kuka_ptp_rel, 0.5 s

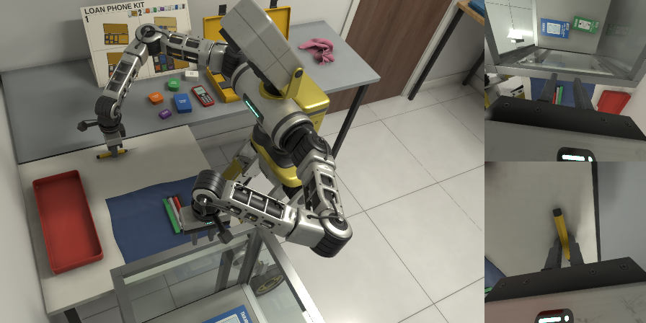R joints 93 45 -110 90 -88 73 -131, 484 -242 16, 0 0 -100, -8 -100 0, 15. L joints 113 61 -93 102 104 -104 123, 420 297 233, 0 0 -100, 99 -17 0, 32. Torso joints 351. Base. Camera 698 745 1152, -41 -51 -76, -86 49 13

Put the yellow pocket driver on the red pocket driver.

R: PTP_REL {A1 5.51, A2 -0.74, A3 0.61, A4 3.78, A5 3.13, A6 4.09, A7 13.59}
R: GRIP(7.8)
L: PTP_REL {A1 -0.14, A2 0.08, A3 -0.07, A4 0.10, A5 -0.11, A6 0.18, A7 -0.03}
SET_torso({t1 1.3})
